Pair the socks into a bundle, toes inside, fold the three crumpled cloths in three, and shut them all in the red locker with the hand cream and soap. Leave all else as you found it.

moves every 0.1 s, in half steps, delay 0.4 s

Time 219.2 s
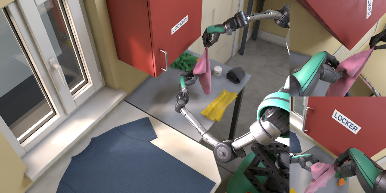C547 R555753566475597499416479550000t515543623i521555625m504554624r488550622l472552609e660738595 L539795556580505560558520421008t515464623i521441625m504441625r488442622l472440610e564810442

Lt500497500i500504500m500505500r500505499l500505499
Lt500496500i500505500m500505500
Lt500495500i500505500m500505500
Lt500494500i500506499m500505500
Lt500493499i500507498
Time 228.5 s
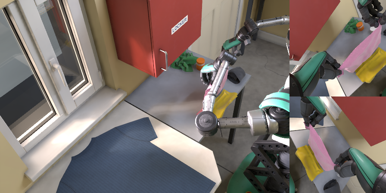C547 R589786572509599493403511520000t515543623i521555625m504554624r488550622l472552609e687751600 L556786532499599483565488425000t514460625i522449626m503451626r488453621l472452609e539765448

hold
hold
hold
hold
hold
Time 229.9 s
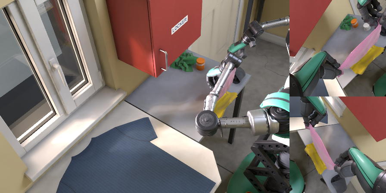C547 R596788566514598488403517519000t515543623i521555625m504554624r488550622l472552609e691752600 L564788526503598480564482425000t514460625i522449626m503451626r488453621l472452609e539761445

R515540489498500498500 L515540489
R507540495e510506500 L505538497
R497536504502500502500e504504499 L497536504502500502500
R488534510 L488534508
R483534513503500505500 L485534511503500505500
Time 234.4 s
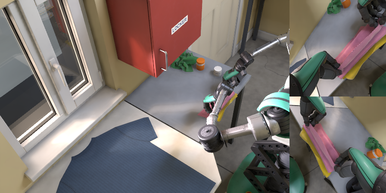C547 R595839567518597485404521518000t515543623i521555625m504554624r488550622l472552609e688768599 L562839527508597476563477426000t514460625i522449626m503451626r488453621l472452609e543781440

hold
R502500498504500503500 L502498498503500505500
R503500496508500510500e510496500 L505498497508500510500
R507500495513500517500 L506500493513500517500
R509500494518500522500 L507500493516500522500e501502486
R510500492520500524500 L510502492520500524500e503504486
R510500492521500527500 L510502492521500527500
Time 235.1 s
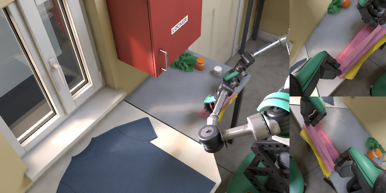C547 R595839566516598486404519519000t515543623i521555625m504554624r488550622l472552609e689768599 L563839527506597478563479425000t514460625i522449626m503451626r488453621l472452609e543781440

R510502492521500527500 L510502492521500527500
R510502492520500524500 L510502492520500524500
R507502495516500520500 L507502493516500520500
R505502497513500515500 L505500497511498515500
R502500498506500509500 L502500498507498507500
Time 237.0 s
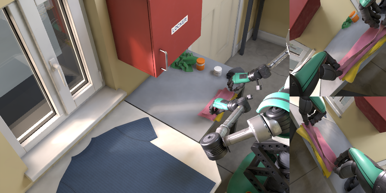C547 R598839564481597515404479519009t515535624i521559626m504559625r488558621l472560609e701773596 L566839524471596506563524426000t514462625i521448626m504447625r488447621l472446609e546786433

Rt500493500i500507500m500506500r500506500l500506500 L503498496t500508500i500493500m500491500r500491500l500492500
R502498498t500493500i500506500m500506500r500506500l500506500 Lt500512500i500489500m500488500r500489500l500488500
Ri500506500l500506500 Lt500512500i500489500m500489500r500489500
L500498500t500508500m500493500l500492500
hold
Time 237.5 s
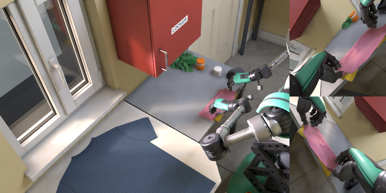C547 R599839564481597515404479519025t515527624i521567625m504567625r488568622l473569609e702772595 L566839523471596506563524426013t515467624i521439625m504440625r488439621l472437609e546786433

hold
hold
hold
hold
hold
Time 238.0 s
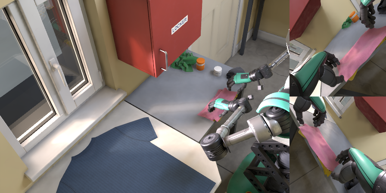C547 R600839564481597515404479519038t515521624i521573625m504573625r488574622l472575609e702772595 L566839523471596506563523426037t515479624i521427625m504427625r488426621l472424609e546786433

R507498497498500508500r500501500l500501500 L506498493507504504500t500501500i500498500m500498500r500499500l500499500
R512498492498504518500t500499500i500501500m500501500 L511498484515506507500t500503500i500497500m500497500r500497500l500498500
R518498489496506528500 L515500477523508509500e506494458
R521500488496506532500l500501500 L515498477527510509500i500498500m500498500r500497500l500497500
R519500487498506532500 L512498480529508510500t500502500i500498500m500498500
R514502491500508533500 L510502482529506510500t500502500i500498500m500498500r500498500l501497500
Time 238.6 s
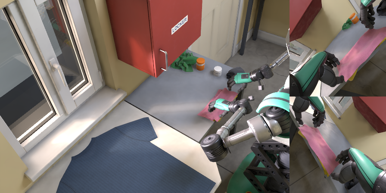C547 R600838563477596514405475519038t515520624i521573625m504573625r488574622l472576609e704772595 L567838522470595510561527426039t515480624i521426625m504426625r488426621l472423610e546786432

R509504494502508529500 L505508487526506511500
R505508495505510527500 L500512490524504513500t500502500i500498500m500498500r500498500l500498500
R503510495507510526500 L497518493526502513500
R502510492509510526500e480536496 L497524493526502513500t500503500i500498500m500498500r500498500l500498500
R502512492511512527500 L499528494524502513500
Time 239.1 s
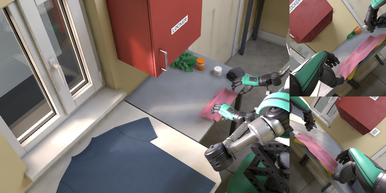C547 R604838561452586516418449526040t515520624i521574625m504574625r488575622l472577609e712774591 L570838518463586535553550431046t515484624i521423625m504422625r488422621l472419610e549786420

R499512494509510524500 L497526493522500513500i500498500m500498500r500498500l500498500
R499510496509508518500 L499522496518500510500e506516511
R501508496506506511500 L500518498513502507500
R501504496503504507500
R500502498
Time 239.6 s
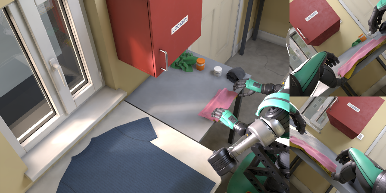C547 R604840559435571528435429528040t515520624i521574625m504574625r488575622l472577609e709783590 L569843517455571554544570444051t514487624i521420625m504420625r488420621l473417610e552790416

hold
L500500500
R500500502t500499500m500501500r500501500 Ll500501500
R503504505 L498500500
R504510509i500501500l500501500 L498500502i500501500m500501500r500501500
R504512511 L495500503
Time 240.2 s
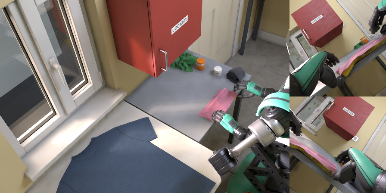C547 R603841559430564533442423528040t515520624i521574625m504574625r488575622l472577609e706788588 L569846516453565560540576450053t514487624i521419625m504419625r488419621l472416610e553793418

R502508513 L495500505t501499500m501500500l500501500
R498504512 L493500507m500501500
R491500513 L490500508m500500501r500501500
R487500512 L490498508t500495500i500503500m500501500
R488500510r500499500l500499500 L493498507t500498500i500502500m500502500r500502500l500501500
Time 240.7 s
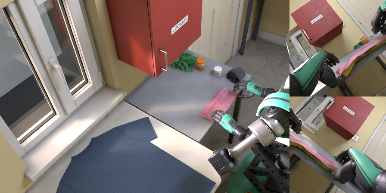C547 R604843561431564533442423528041t515519624i521575625m504575625r488575622l472578609e706788588 L568846517453565560540576449052t514487624i521420625m504420625r488419621l472417610e553792418

R493496505t501505500i500498500m500499500r500494500l500494500 L497494504t500497500r500502500l500502500
R498490500t500502500m500498500r500498500l500499500 L502488502t500494499i500503500m500503499r500507500l500507500
R498486498t500503500m500499500r500496500l500495500 L502484500t500501500i500500501m500501500r500504500l500503500
R496484497t500506499i500496499m500497499r500497500l500496500 L502482500t500497500i500502500m500501500r500505500l500505500
R494482499t500499500i500499500m500499500r500498500l500498500 L504482501t500500501i500502500m500501500r500501500l500501500
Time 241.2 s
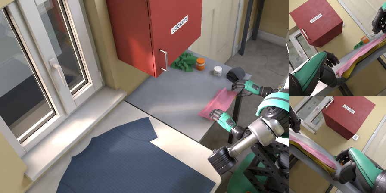C547 R602844564431564532442423528041t515519624i521575625m504575625r488575622l472577609e706788588 L566846519453565560540576449047t515484624i521422625m504421625r488421621l472418610e553792419

R494484499t500503500i500498500m500498500r500497500l500498500 L502484500t500496500i500506500m500505500r500504500l500504500
R494486499t500499501r500501500l501501500 L502484502t500496500
R496488499t500501500i500499500m501500500r500498500l500498500 L504486503t500495500i500505500m500504500r500504500l500504500
R496492499t500505499i500497500m500498500r500498500l500497500 L501488504t500496500i500504500m500505500
Rt500503500i500496500m500495500l500498500 L501490504t500496500i500505500r500504500l500504500
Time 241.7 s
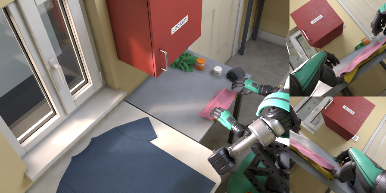C547 R601840563431564533442423528033t515524624i521572625m504572625r488569622l472571610e706786589 L567842519453565560541576449042t515481625i521425625m504423625r488427622l472424610e552791418

R498498500i500496500 L499492504t500497500m500504500
R498498500t500499500i500499500m500501500r500498500l500498500 L499494504i500502500m500499500r500505500l500505500
Rt500505499i500498500m500499500r500496500l500496500 Lt500494499i500503499m500501500r500504500l500505500
Rt500501500i500499500r500498500l500497500 Lt500499500i500501500m500500501r500501500l501501500
Rt500505499i500497499m500497499r500497500l500497500 Lt500496499i500503499m500502500r500503500l501503500
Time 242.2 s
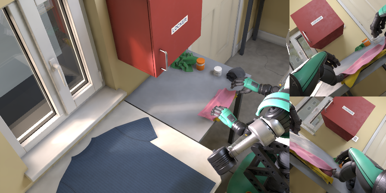C547 R600838563431564533442423528026t515527624i521568625m504569625r488567622l472569610e706786589 L567839520453565560540576449028t515475624i521432626m504431625r488432622l472430610e552790418

Rt501508498i500496499m500497499 Lt499502500i500499500m500502500r500497500l500497500
Rt500500501i500499500m500498500r500502500l500502500 Lt499500500i500501500m500503499r500499500l500499500
Rt500499501m500500501r500499500l500499500 Lt500499500m500501500r500502500l500502499
R500500498t499496502i500501501m500500501r500501500l500501500 Lt501494499i500503500m500501500
R500502498t500501500r500496500l500497500 L500502500t500501500i500499500r500501500l500501500
Rt500506498i500497499m500498499l500497500 L502504500t500498500i500501500m500501500r500502500l500502500
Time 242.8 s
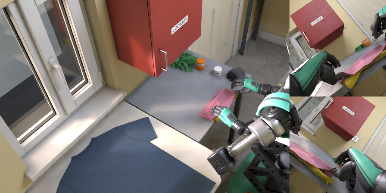C547 R599837563431564533442423528018t515532623i521564624m504566624r488563622l472565610e706786589 L567838520453565560540576449021t515470624i521436625m504432625r488437622l473434610e552790418

R502502500t500501500i500499500m500499500r500499500l500499500 Lt500501501i500501500m500502500r500499500l500500501
R502502500t500503500i500498500m500499500r500498500l500498500 L500502500t500497501i500504500m500505500r500502500l500502500
R502502498t500498501i500500501m500499501r500501500l501500500 L500502500
R500502498t500502500i500496500m500495500r500498500l501498500 L502502500t500498500i500501500m500501500r500504500l500504500
R500502498i500496500m500495500 L502502498t500493498i500503499m500501499r500505500l500505500e496500507
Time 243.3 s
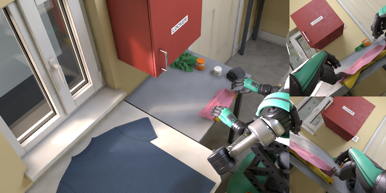C547 R600838563431564533442423528017t515532624i521564625m504565625r488561622l472564610e706786589 L567839520453565560540576450020t515470624i521436625m504434625r488437622l472435609e552791418

R502502500t500504500i500495500m500494500r500496500l500496500 L500502498t500496500i500504500m500505500r500504500l500504500
R502502498t500501500i500499500m500499500r500495500l500496500 L500502498m500504500r500502500
R502502498t500505499i500497499m500499499r500495500l500495500 L502502498m500504501
Rt500499500i500499500m500499500r500499500l500499500 L502502498t500498499m500501500r500503500l500503500
Rt500503499i500497499m500498499r500497500l500497500 Lt500492497i500503499m500502499r500504500l500504500
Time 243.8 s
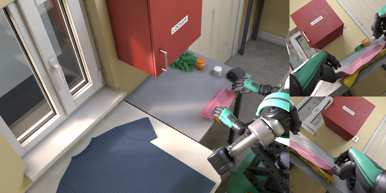C547 R600838563431564533442423528011t515534624i521560625m504561625r488560622l473562610e706787589 L568839520453565560540576450012t515466624i521440625m504438625r488441622l472440610e552791419

Rt500506498i500496499m500497499 Lt500497500i500502500m500503500r500503500l500503500
R502500500t501508498 L500500498t500498501i500504500m500504500r500505500l500506500
Ri500497499 Lm500504500r500505500l500506500
Rm500499500l500499500 Lt500497500i500504500m500505500r500505500
R500500500m500499500r500499500 L500500500t500495500i500505500m500505500r500504500
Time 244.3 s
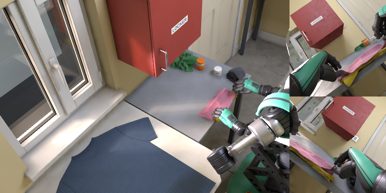C547 R600839562431564533442423528005t515537624i521557625m504558625r488555622l473557610e706787589 L568840520453565560540576450002t515461623i521444625m504443625r488446622l472444609e552791419

Rt500505498i499496499 Lt500495500m500505500
Rm500499500l500499500 Lt500494500i500506499m500505500
Lt500495498i499504499m500502499
Rm500499500 Lt501488496i499508497m500505498
Rr500499500 Lt501484495i499509497m500506497
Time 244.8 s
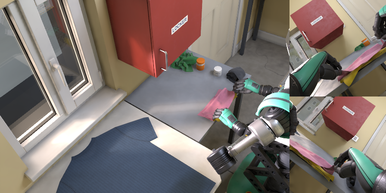C547 R601839562431564533442423528000t516541623i521555625m504555624r488552622l473554610e706787589 L568840520453565560540576449000t515459625i521448626m504449626r488452622l472451609e552791419

hold
hold
Lt502485495i498508497
hold
hold
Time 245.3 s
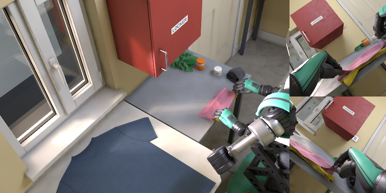C547 R601839562431564533442423528000t515542622i520556625m504554624r488551622l472553610e706787589 L568840520453565560540576449000t514458626i521451625m503451626r488453622l472451609e552791419

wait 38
R495492503502500492500 L495492505494498499500
R491482506502500482500 L490480510486498497500
R485474511501502476500 L485470513479500494500
R483468513502502470500 L480466516473500491500
R481464513500500467500e489470516 L480464518471498490500
R483466511500500469500e485472515 L480464518471498492500
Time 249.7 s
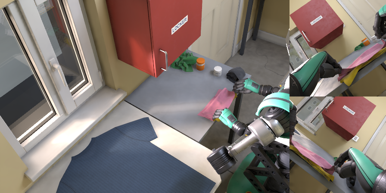C547 R600839563432566533441424528000t514542622i520556625m504554624r488551622l472553610e706786589 L567840520453566558541575449000t513457625i521450626m503452626r488453622l472451609e552791419

R486474509501500476500 L485470515477500493500
R491480506500500482500 L490478510483500494500
R495488503500500490500 L495488505
hold
hold
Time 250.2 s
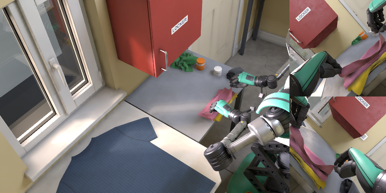C547 R597831566452581534423443528000t514542622i520556625m504554624r488551622l472553610e704780592 L562832524457581540547558433000t513457625i521450626m503452626r488453622l472451609e548784420

hold
hold
hold
hold
hold
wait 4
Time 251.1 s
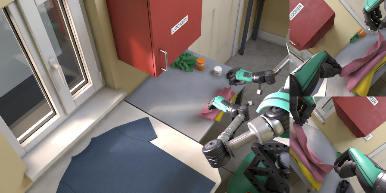C547 R596829567459585534418449528000t514542622i520556625m504554624r488551622l472553610e703778593 L561829525459585534548552429000t513457625i521450626m503452626r488453622l472451609e546781422

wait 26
R497490504497500495500 L496490501497500495500
R493478507494500491500 L493478505492500490500
R490468508490500488500 L491468506488500487500
R490462510487500485500 L489460506487500485500
R490454510486500481500 L489454506485500483500
R490448508484500480500 L491450506486500481500e486458507
R493446507484500480500 L493448507486500481500e484454509
R497448505486500481500 L493448505486500481500e488462510
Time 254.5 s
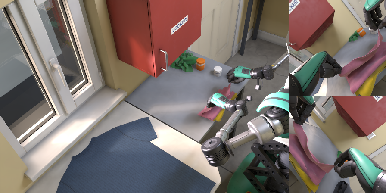C547 R594824568465589529415457530000t514542622i520555625m504554624r488551622l472553610e702775595 L560824526465589528552543426000t513457625i521450626m503452626r488453622l472451609e545778422

R500448502486500481500 L498448502486500481500
R500446498485500483500 L502446498485500483500
R503442495485500483500e480472506 L505444497485502483500
R507444493485500483500e479470504 L507444495485502483500
R509446494487500483500e479472504 L507448493485500483500
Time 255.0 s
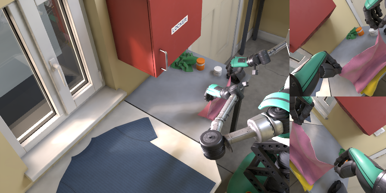C547 R593811570482597515409477535000t514542622i520555625m504554624r488551622l472553610e699768597 L558811527481597515558523422000t513456625i521450626m503452626r488453622l472451609e542768424

R510452492487500483500 L508452491487500483500
R510456492487500483500 L510458492487500483500
R510460490487500485500 L510460492487500485500
R510464490487500485500 L512464490487500485500
R512468490489500485500 L514468491489500485500
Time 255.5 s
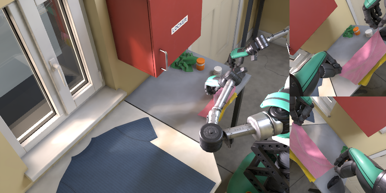C547 R595797568497600503407496537000t514542622i520555625m504554624r488551622l472553610e695760599 L560797526497600502559503420000t513456625i521450626m503452626r488453622l472451609e540760427

R512476490492500488500 L512476492492500490500
R507482493493500493500 L507484493493500493500
R505490497497500495500 L503490496
R502498498 L502496498
hold
